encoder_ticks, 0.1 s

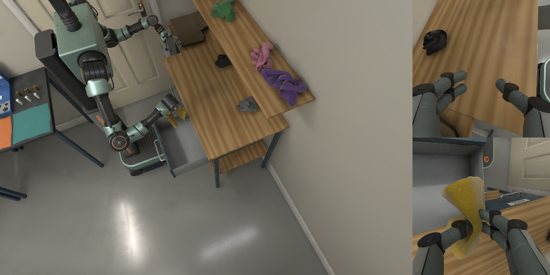R joints -15 44 121 65 -86 -68, 352 -267 935, 4 42 -91, -1 91 42, 4, tips 0 -19 144, 12 2 146, -12 3 146. L joints 3 22 99 56 -75 7, 522 222 922, 38 -55 -74, -92 -19 -33, 44, tips 0 31 145, 12 -30 147, -12 -30 146. Torso joints 807. Base. Camera 321 -1107 2148, 11 43 -90, 93 -36 -6
1874,2553,3427,2789,1073,1273,4,0,-19,144,12,2,146,-12,3,146,2083,2299,3173,2680,1197,2129,44,0,31,145,12,-30,147,-12,-30,146,807,0,0,2048

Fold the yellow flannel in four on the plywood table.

1826,2564,3431,2784,1112,1263,0,0,0,136,12,-13,137,-12,-14,137,2084,2299,3172,2680,1197,2129,44,0,31,145,12,-30,147,-12,-31,146,807,0,0,2048
